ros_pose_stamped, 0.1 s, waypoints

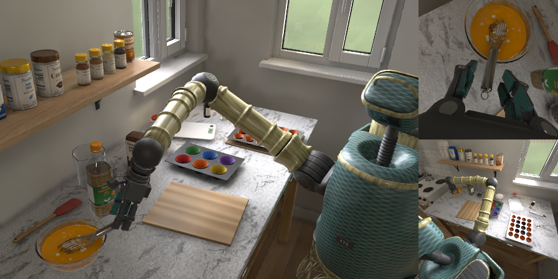R 764 -459 137, 35 -18 -92, -46 -89 0, 55. Base. Camera 1230 363 913, -62 -62 -48, -72 70 4
pose: {position: {x: 0.7642, y: -0.4586, z: 0.1373}, orientation: {x: 0.952, y: -0.233, z: 0.195, w: 0.046}}
gripper: {position: 0.0545}
base: {forward: 0.0000, left: 0.0000, turn_left: 0.000}

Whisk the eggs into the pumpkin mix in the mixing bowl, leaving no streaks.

pose: {position: {x: 0.7736, y: -0.4641, z: 0.1116}, orientation: {x: 0.950, y: -0.233, z: 0.202, w: 0.047}}
gripper: {position: 0.0553}
base: {forward: -0.0001, left: 0.0000, turn_left: 0.001}
